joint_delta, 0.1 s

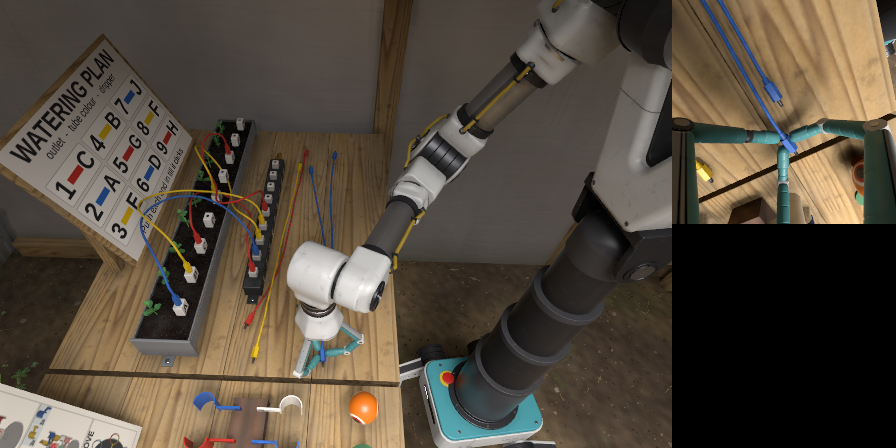R joints 25 13 -57 93 29 -92 -58, 463 10 -6, 1 7 -100, -41 91 6, 13, tips 0 -12 166, 13 7 167, -11 5 166. Torso joints 528. Base. Camera 473 330 786, -8 -65 -76, -99 11 1

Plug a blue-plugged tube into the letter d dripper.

R505507509530509472505487t500501499i495497498m504500498 B500500500
